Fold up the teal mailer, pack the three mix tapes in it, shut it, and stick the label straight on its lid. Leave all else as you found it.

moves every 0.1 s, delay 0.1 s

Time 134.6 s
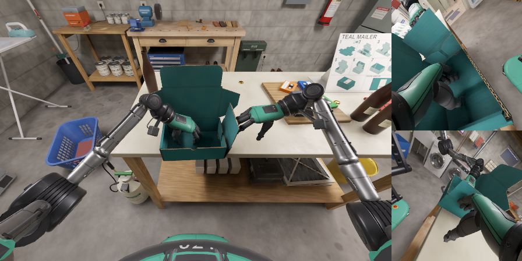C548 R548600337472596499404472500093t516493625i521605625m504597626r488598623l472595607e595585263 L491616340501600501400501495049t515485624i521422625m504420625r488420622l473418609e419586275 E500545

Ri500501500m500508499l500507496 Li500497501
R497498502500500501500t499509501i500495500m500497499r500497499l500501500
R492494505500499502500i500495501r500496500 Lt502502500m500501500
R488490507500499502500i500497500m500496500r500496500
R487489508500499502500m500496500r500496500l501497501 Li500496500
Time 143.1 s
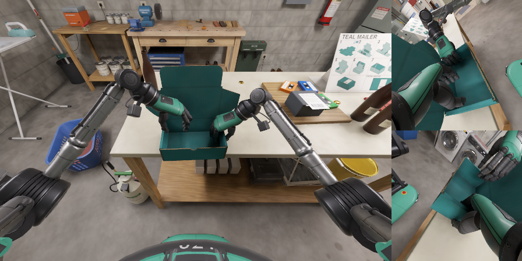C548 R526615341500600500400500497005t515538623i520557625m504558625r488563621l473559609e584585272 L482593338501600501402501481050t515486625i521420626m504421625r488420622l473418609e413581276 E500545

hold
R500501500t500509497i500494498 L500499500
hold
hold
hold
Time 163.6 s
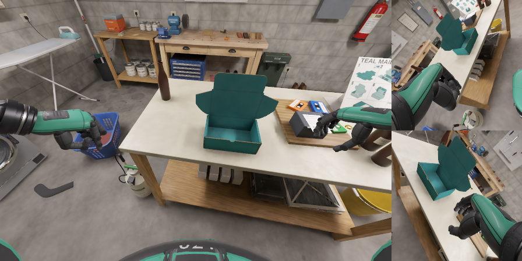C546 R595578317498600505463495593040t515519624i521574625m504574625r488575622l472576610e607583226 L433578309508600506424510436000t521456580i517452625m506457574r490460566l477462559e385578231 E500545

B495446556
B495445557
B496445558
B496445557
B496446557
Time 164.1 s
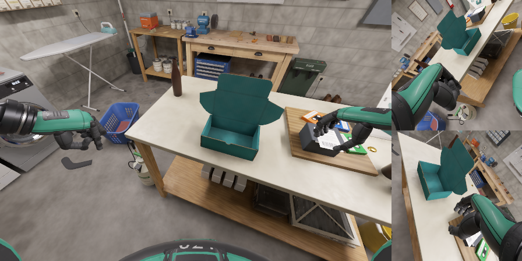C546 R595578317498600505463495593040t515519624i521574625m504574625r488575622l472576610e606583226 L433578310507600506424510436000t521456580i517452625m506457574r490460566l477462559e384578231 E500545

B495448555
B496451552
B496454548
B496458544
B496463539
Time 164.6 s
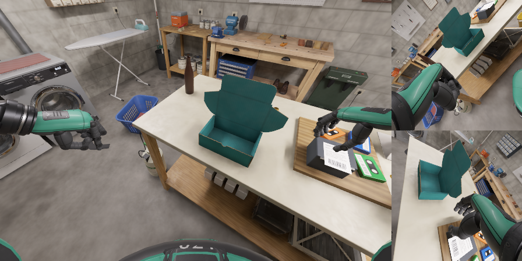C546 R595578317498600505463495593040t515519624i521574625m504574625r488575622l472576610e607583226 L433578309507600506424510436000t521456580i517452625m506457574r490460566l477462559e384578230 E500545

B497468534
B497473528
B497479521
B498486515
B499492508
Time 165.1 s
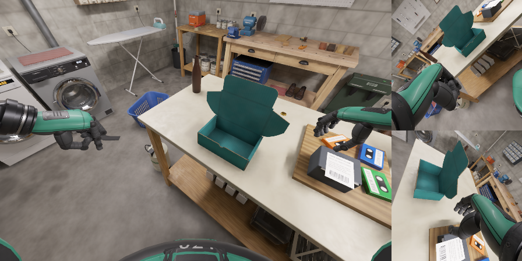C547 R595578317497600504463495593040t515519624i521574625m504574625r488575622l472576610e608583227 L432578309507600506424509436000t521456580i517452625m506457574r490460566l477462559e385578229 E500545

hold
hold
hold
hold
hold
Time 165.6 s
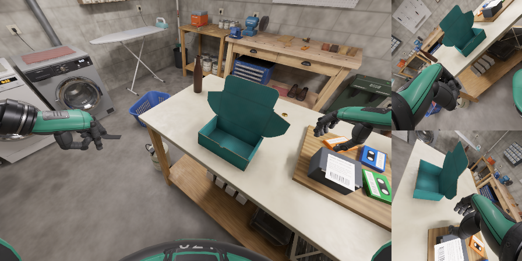C547 R595578317498600504463495593040t515519624i521574625m504574625r488575622l472576610e610583227 L433578309508600506424510435000t521456580i517452625m506457574r490460566l477462559e387578228 E500545

E497500
E481498
E452495
E420492
E400490
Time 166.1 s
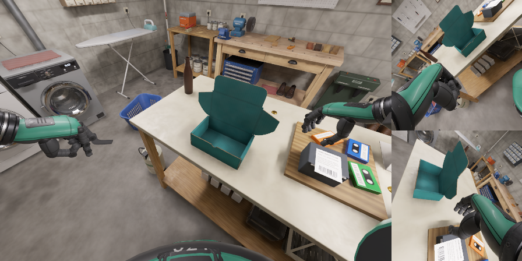C546 R586578326497600504454495589040t515519624i521574625m504574625r488575622l472576610e609583238 L425578302507600507431510428000t521456580i517452625m506457574r490460566l477462559e387578216 E494544

E400490
E423492
hold
hold
hold
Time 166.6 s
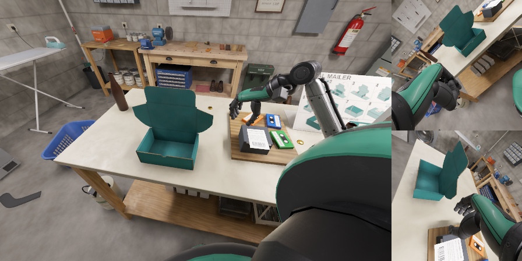C543 R540579351496600503422495563040t515519624i521574625m504574625r488575622l472576610e596584281 L402579265504600509466509407000t521456580i517452625m506457574r490460566l477462559e402579172 E471542

hold
hold
hold
hold
R511508517500501500500t500495500i500506500m500506500r500506500l500506500
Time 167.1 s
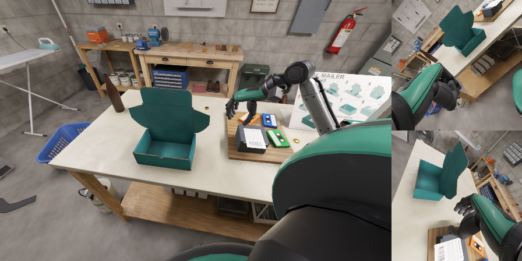C543 R538579352496600503421495562040t515519624i521574625m504574625r488575622l472576610e595584282 L401579264504600509467509406000t521456580i517452625m506457574r490460566l477462559e403579171 E470542

R523516534499503499500t500489500i500511500m500512500r500512500l500512500
R529521544499504499500t500484500i500516500m500516500r500515500l500515498
R529521545500504499500t500482500i500517500m500517500r500516500l501514496
R529521544500504499500t500486500i500513500m500513500r500513500l501509496
R529521543500504499500l500507497
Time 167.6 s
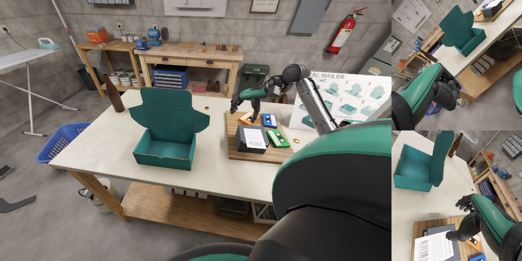C543 R550588370497600501425497566078t515500624i521594625m504593625r488593622l473594608e596582286 L401579264504600509467510406000t521456580i517452625m506457574r490460566l477462559e403579170 E470542

R529521544500504499500
R529521544500504499500
R529520544501504499500
R529520544501504498500
R529520544500504498500
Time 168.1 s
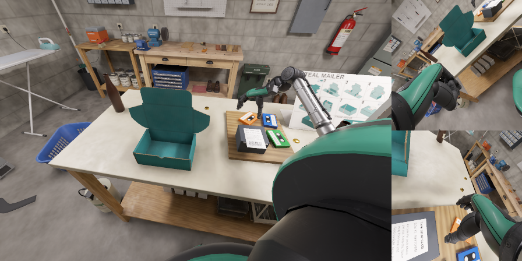C543 R565598392498600500429498570088t515495624i521598625m504598625r488599622l473598606e594575296 L401579264504600509467510406000t521456580i517452625m506457574r490460566l477462559e403579171 E470542

R528520543500504499500
R523516535501503499500
R516511525
R508505513501501499500
R503501505501501499500
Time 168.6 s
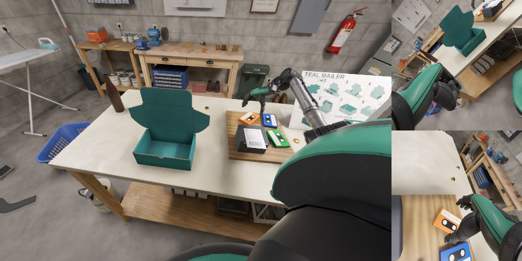C543 R576607409499600499432500574088t515495624i521598625m504598625r488599622l473598606e586567311 L402579264503600509467509406000t521456580i517452625m506457574r490460566l477462559e403579170 E470542

hold
hold
R500520501500501500500
R500539502500502500500
R499541501500502500500
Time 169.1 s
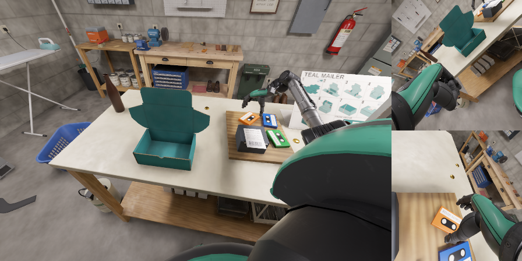C543 R576612410500600499433500575088t515495624i521598625m504598625r488599622l473598606e585567312 L401579264504600509467510406000t521456580i517452625m506457574r490460566l477462559e403579171 E470542

R500528501
R500520500
R500516500
R499510500
hold
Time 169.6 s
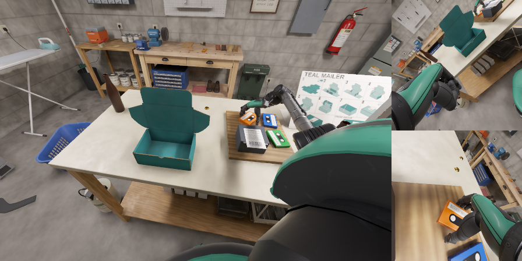C543 R576625410500600500434500575088t515495624i521598625m504598625r488599622l473598606e581570312 L401579264504600509467510406000t521456580i517452625m506457574r490460566l477462559e403579171 E470542

R500501500
hold
Rm501501500
hold
Rt500503500i500497500m500497500r500498500l500497501
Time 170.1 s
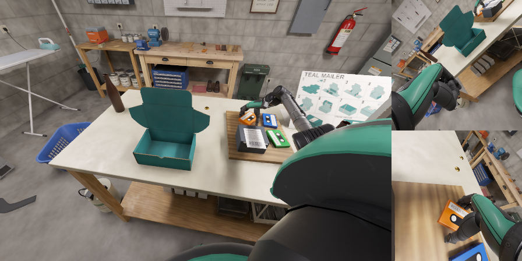C543 R576625410500600500434500576088t515495624i521598625m504598625r488599622l473598606e581571312 L401579264504600509467510406000t521456580i517452625m506457574r490460566l477462559e403579171 E470542

Rt500509500i500491500m500491500r500492500l500493503
Rt500512500i500488500m500487500r500488500l500488503
Rt500512500i500488500m500487501r500488500l500495501
Rt500503500i500499500m500496501r500494500l500498500
Rt500510500i500496500m500499500r500499500l499500500
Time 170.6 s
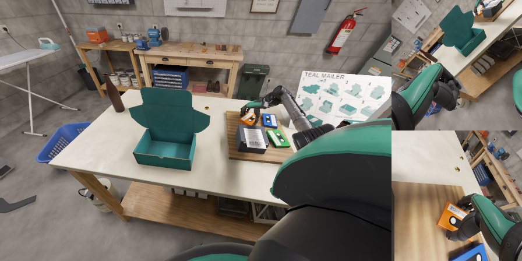C543 R576625410500600500434500575067t515505624i521587625m504588625r488587622l473587609e581571312 L402579264504600509467510406000t521456580i517452625m506457574r490460566l477462559e403579171 E470542

Rt501525498i500489500m500495499r500498500l500499500
Rt502538494i499481499m500491499r500496500
Rt501535494m500490499
Rt501536493i499477498m500487499l500497500
Rr501494500
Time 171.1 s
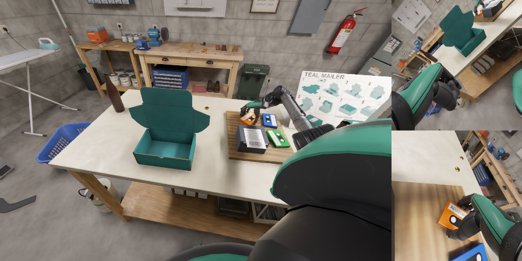C543 R576625410500600500434500575064t516509625i520588625m504589625r487589622l473586609e581571312 L402579264504600509467510406000t521456580i517452625m506457574r490460566l477462559e403579171 E470542

hold
hold
R501493500
R501483499500501500500
R501468498t500535493i500478498m501489499
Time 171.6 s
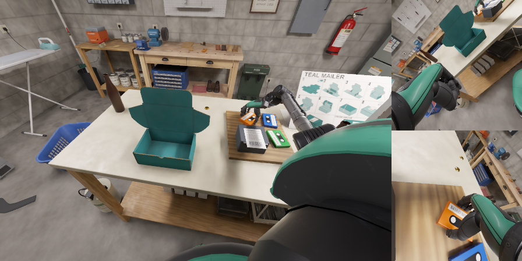C543 R576622410500600500435500576064t516509625i520587625m503588625r487588622l473583609e582570311 L402579264504600509467509406000t521456580i517452625m506457574r490460566l477462559e403579170 E470542

R501458494500502500500
R501450488500504500500t499534494
R501449481500506500500
R502448478500507500500
R502449478499508501500
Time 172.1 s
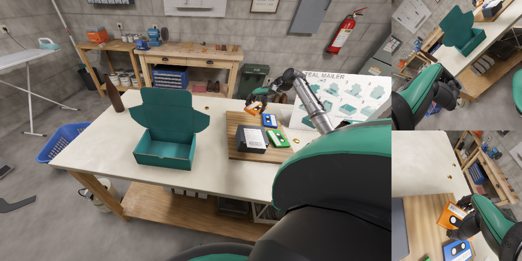C543 R577601404501600501440500580064t515508625i521587625m504588625r488588622l473583609e590569306 L401579264504600509467509406000t521456580i517452625m506457574r490460566l477462559e403579171 E470542

R499454477499508501500
R493462475499508500500
R480482471499508500500t500536493
R468500467499508500500
R461511465499508500500
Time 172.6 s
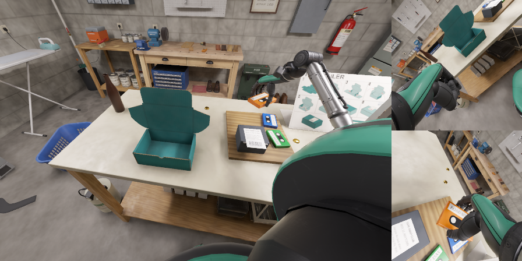C543 R572584391500600500452500588064t515508625i521587626m504588625r488588622l473583609e598569297 L401579264504600509467509406000t521456580i517452625m506457574r490460566l477462559e403579171 E470542

R459513465500508501500
R459514465500508501500
R459514464499508500500
R459514464499508500500t500535493i500479498
R458514465499508500500
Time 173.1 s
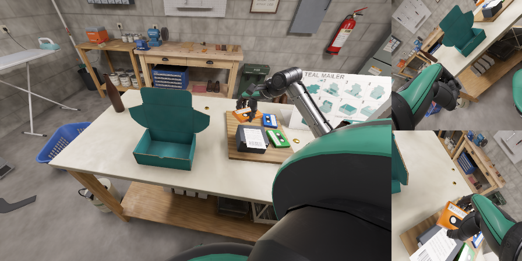C543 R551591373500600500465500594064t515508625i521587626m504588625r488588622l473583609e596581286 L401579264504600509467509406000t521456580i517452625m506457574r490460566l477462559e403579171 E470542

R458514465499507500500t500534494
R459513465500507500500
R459513465500508500500
R459514465500508501500t501535493r500495500
R459513465499508501500
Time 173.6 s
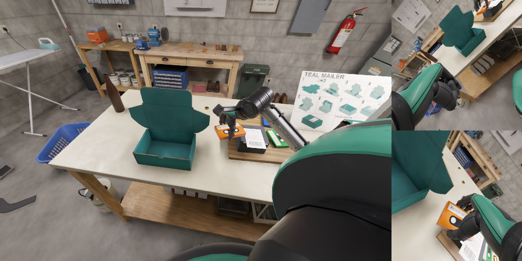C543 R530598355500600500479500598064t515508625i521587625m504588625r488588622l473583609e593587280 L401579264503600509467509406000t521456580i517452625m506457574r490460566l477462559e403579171 E470542

R459513465499508500500
R458512469500508500500
R456511475500507500500
R453506491499507500500
R449502505499508500500t501533494i499480498
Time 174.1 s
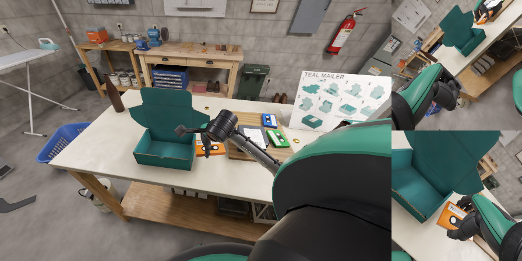C543 R508605340500600500493500600064t515508625i521587625m504588625r488588622l473583609e582594283 L401579264503600509467509406000t521456580i517452625m506457574r490460566l477462559e403579171 E470542

R446499514499508500500
R446498515500508500500
R446497516500508500500t501532494i500481498m500490498
R448498515500508500500
R452498514500507501500
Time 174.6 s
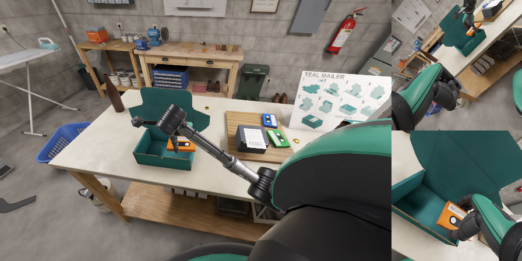C543 R481604347500600499508501600064t515508625i521586625m504587625r488588622l473583609e552597295 L402579264503600509467509406000t521456580i517452625m506457574r490460566l477462559e403579170 E470542

R459498512501506501500
R475499508501504501500
R491500503t501531495i499483499m500491499
hold
hold
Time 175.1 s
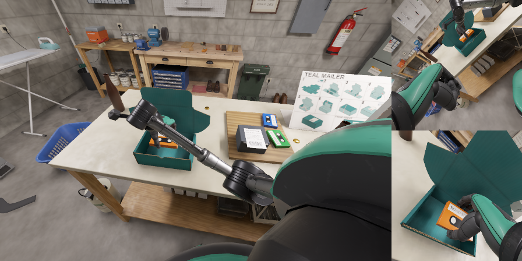C543 R467604351500600500516500599064t515508624i521586625m504587625r488588622l473583609e535594299 L402579264504600509467509406000t521456580i517452625m506457574r490460566l477462559e403579170 E470542

hold
hold
R500522501
R499543502
R500551502
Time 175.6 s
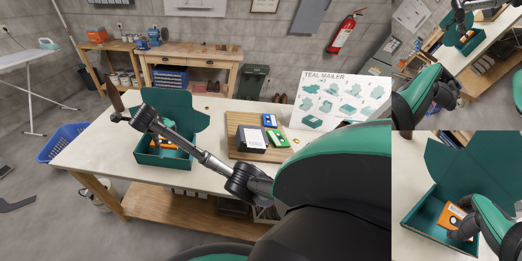C543 R467610351500600500515500599064t515508624i521586625m504587625r487588622l473583609e536595298 L402579264504600509467510406000t521456580i517452625m506457574r490460566l477462559e403579171 E470542

R500543501500499500500e510507492
R500530500
R500519500
R500512500
R500510499
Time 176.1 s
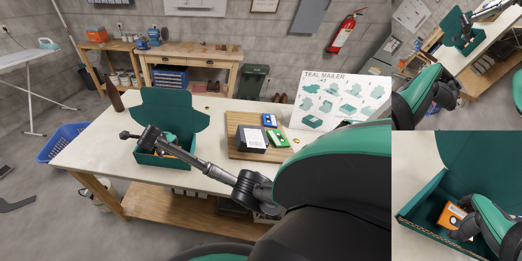C543 R466626352500600500515500599064t515508624i521586625m504587625r487588622l473583609e540598294 L402579264504600509467510406000t521456580i517452625m506457574r490460566l477462559e403579171 E470542

R500505499
R500502500
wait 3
Rt500516499i500491500m500495500r500498500
Rt499500500i500499500m500499500r500499500
Rt500499500i500501500m500501500r500501500l500501500
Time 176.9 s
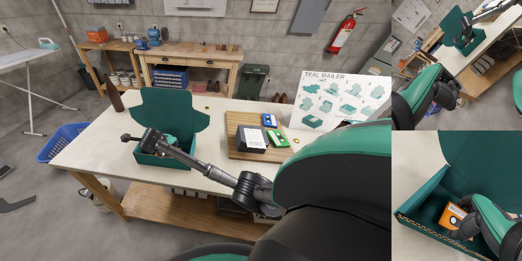C543 R466629352500600500515500599064t515507624i521587625m504588625r487588622l473583609e540598293 L402579264504600509467509406000t521456580i517452625m506457574r490460566l477462559e403579171 E470542

Rt500499500i500502500m500502500r500502500l500502500
Rt500499500i500503500m500503500r500503500l500503500
Rt500498500i500503500m500503500r500503500l500503500
Rt500495500i500504500m500504500r500504500l500508499
Rt500497500i500502500m500501500r500502500
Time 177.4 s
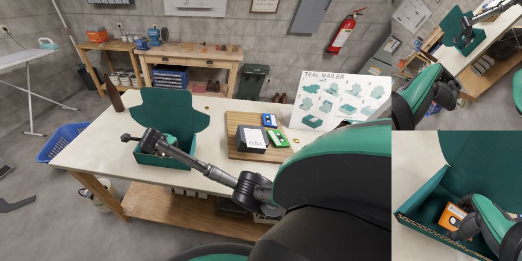C543 R466629352500600500515500599071t515504624i521590625m504591625r487591622l472586609e540598293 L402579264504600509467510406000t521456580i517452625m506457574r490460566l477462559e403579171 E470542

Rr500500499
Rt500501500i500499500r500499500
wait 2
R500491500t500494500i500506500m500506500r500506500l500506498
R500481500i500507500r500507500
R500465500
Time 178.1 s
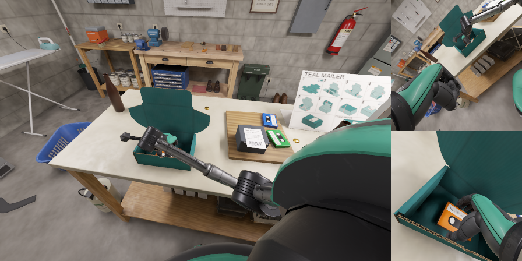C543 R466626352500600500515500599081t515498624i521595626m504595625r487596622l472596607e540598294 L402579264504600509467510406000t521456580i517452625m506457574r490460566l477462559e403579171 E470542

R501454499
R506450498502501501500
R515456496504503502500e506495508
R531468492508506505500e526502499
R545478489511508508500
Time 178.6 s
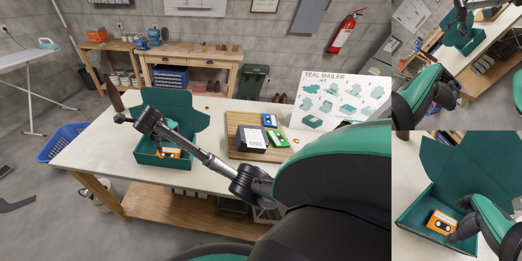C543 R470605351497600504517496598087t515495624i521598625m504598625r487599622l473597606e539596298 L402579264504600509467510406000t521456580i517452625m506457574r490460566l477462559e403579171 E470542

R553486486513509510500
R555487487514509510500
R555488489513510508500
R554490494511511507500
R552494504508513505500e545493480
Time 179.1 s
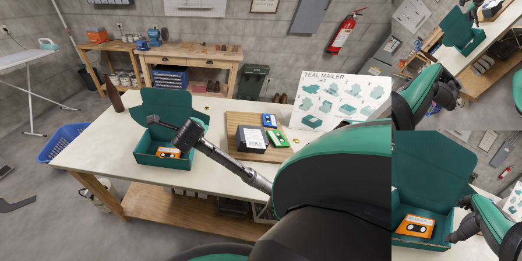C543 R496597346484595528535479591087t515495624i521598625m504598625r487599622l473597606e564599288 L401579264504600509467510406000t521456580i517452625m506457574r490460566l477462559e403579171 E470542

R552498514505515503500e535491485
R552499520503516502500e527492487
R552500521502516502500e522493486
R551499521502516502500e518494487
R552499521502516502500e515495487
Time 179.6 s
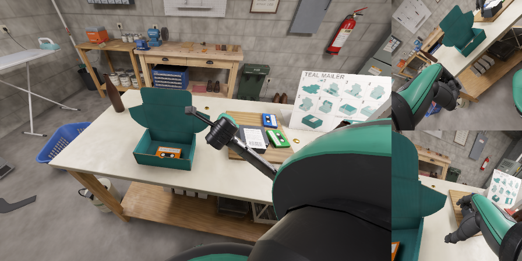C543 R523596353486591539558476578087t515495624i521598625m504598625r487599622l473597606e582596279 L401579264504600509467510406000t521456580i517452625m506457574r490460566l477462559e403579170 E470542

R552499521502516502500e512496488
R552500521502516501500e508497490
R552500521502516501500e505498492
R552500521502516502500e504499495
R551499521502516502500e502499498
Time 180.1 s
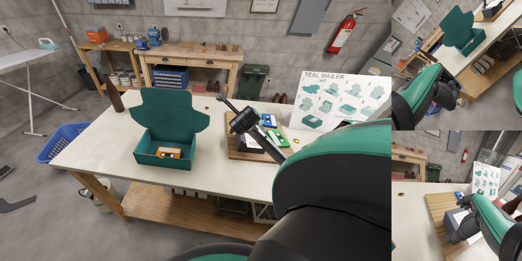C543 R550595364494589544578476558087t515495624i521598625m504598625r487599622l473597606e588594273 L401579264504600509467510406000t521456580i517452625m506457574r490460566l477462559e403579171 E470542

R551499521502517502500e501500501
R551499521503517502500e500499504
R550501519502516502500e499499506
R547505515498515503500e498499509
R544510509493514504500e498498511
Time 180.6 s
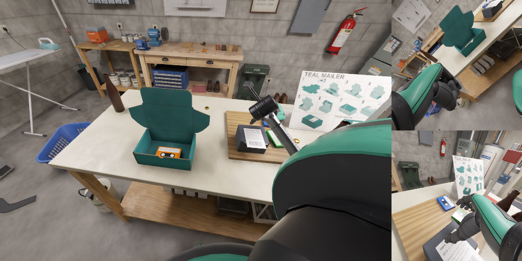C543 R576595375503588547592479534087t515495624i521598625m504598625r487599622l473597606e588593274 L402579264504600509467510406000t521456580i517452625m506457574r490460566l477462559e403579171 E470542

R541515504490513506500e498498512
R539516501488513506500
R538517500487513507500
R537517500488512507500
R529514500490509505500
